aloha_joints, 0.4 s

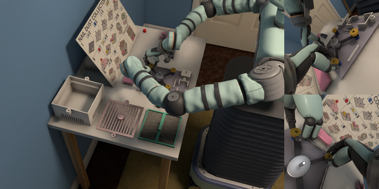R joints 62 31 -64 97 55 -101 112, 535 -53 48, 0 1 -100, 99 -12 0, 17, tips 12 24 104, 21 53 106, 5 54 105. L joints 71 34 -66 65 128 -76 -51, 536 56 47, 1 0 -100, 26 97 0, 17, tips 12 -24 104, 20 -54 105, 5 -53 105. Torso joints 222. Base. Camera 287 992 1166, 17 -60 -78, -96 -28 1
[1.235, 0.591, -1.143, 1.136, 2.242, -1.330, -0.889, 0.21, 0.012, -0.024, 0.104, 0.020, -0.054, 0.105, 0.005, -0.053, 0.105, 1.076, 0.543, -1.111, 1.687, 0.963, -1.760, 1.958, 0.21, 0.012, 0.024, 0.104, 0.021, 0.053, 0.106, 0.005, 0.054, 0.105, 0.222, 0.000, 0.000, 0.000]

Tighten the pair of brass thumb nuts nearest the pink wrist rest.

[1.213, 0.718, -1.222, 1.397, 1.904, -0.956, -0.401, 0.27, 0.012, -0.021, 0.104, 0.020, -0.057, 0.105, 0.005, -0.056, 0.105, 1.090, 0.666, -1.146, 1.716, 0.950, -1.346, 1.414, 0.27, 0.012, 0.021, 0.105, 0.021, 0.055, 0.106, 0.005, 0.057, 0.105, 0.222, 0.000, 0.000, 0.000]
